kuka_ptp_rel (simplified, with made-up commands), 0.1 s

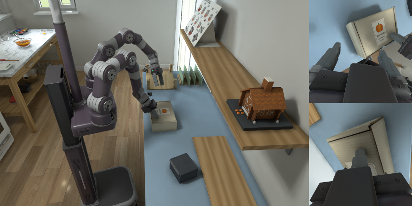R joints -37 21 52 96 78 -29 70, 417 -53 94, 50 -21 -84, -77 34 -54, 0. L joints 16 41 14 84 -137 -56 95, 517 185 198, 6 -58 -82, -65 -64 40, 94. Torso joints 816. Base. Camera 49 -1109 997, 26 77 -58, 95 -31 0

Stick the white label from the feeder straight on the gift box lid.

R: PTP_REL {A1 0.41, A2 -2.78, A3 -1.44, A4 3.23, A5 0.95, A6 0.26, A7 -2.06}
R: GRIP(27.0)
